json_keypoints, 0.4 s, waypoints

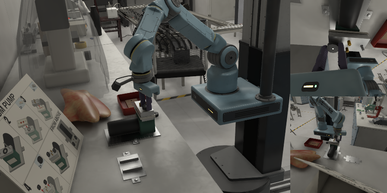R 541 341 122, 0 0 -100, 30 -96 0, 28. Camera 754 1292 570, -21 -89 -40, -96 26 -8
{"arm": {"points": [541.2, 341.1, 241.8, 533.9, 363.5, 121.7, 548.1, 317.8, 121.8]}}

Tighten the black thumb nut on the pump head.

{"arm": {"points": [530.4, 341.9, 241.7, 534.8, 350.5, 121.7, 525.1, 333.0, 121.7]}}
